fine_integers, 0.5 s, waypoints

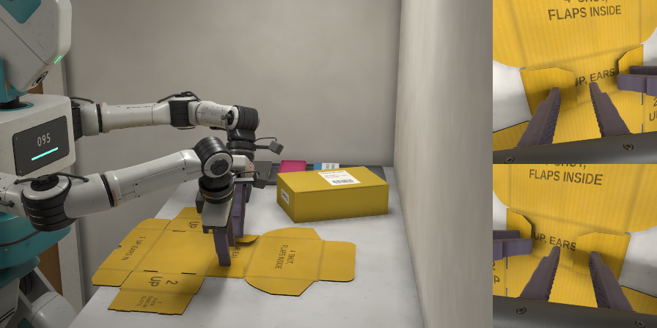R 579 -8 832, -6 41 -91, 14 -90 -42, 44. L 562 97 832, 6 -42 -91, 14 -90 42, 44. Base. Camera 1048 -1263 1411, -31 91 -28, 95 32 -1
57894,-836,83235,-27054,-2091,431,4405,56221,9739,83247,27005,2118,436,4405,0,0,0

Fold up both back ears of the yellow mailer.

58493,-3977,86506,-27092,-2092,422,5000,55719,12883,86507,27044,2121,434,4997,-3,2,1
